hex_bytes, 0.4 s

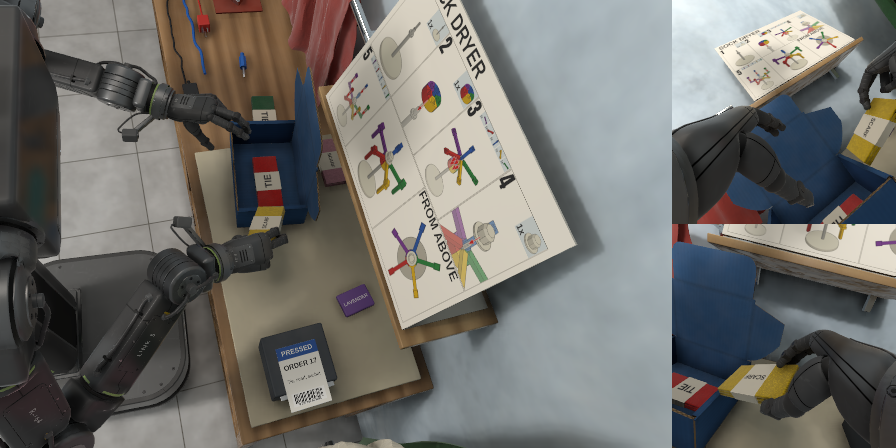R 28 893 373, 24 79 56, 93 -34 9, 46, tips 13 6 105, 19 60 104, 5 69 106, -9 36 47, -18 35 43. L -50 849 547, 69 70 -19, -71 71 5, 81, tips 12 7 104, 20 -86 105, 5 -86 105, -8 -34 55, -18 -32 50. Base. Camera 1056, 17 90 41, 98 -18 0

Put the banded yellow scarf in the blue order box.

94C8A66D88008008009E08008008008008008008008008008008008008008008005328499285A387366300080081F7F18027CF7EA7FF7DA801800800800800800800800800800
